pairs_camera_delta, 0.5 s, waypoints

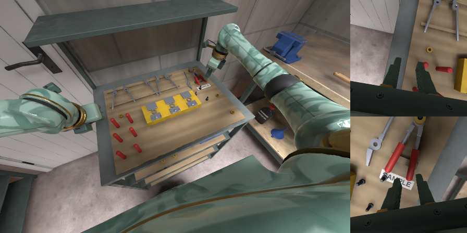R 182 -228 654, -16 46 87, 51 -72 47, 29. L -295 12 429, -20 10 97, 91 -34 23, 30. Base. Camera 483, 0 -56 -83

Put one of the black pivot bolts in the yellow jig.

R: position x=-44 y=+33 z=-19 rotation rx=-0.7 ry=+19.0 rz=+29.1 | L: position x=+0 y=+0 z=-1 | base forward=+0 left=+0 turn_left=+0.0
